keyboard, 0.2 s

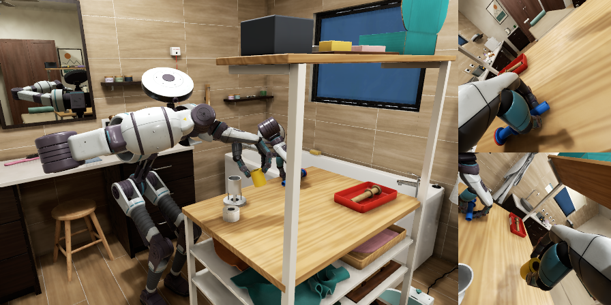R 86 341 963, 31 93 -21, 95 -30 7, 34, tips 22 28 153, 30 82 155, 6 84 155. L 259 497 1256, 9 99 8, -67 0 74, 17, tips 22 -39 153, 30 -76 155, 6 -76 155. Camera 519, -1 28 96, 100 2 0

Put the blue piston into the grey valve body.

R> x15 L> x16 thumb 1 -8 -3 index 0 5 -2 middle 0 2 -1
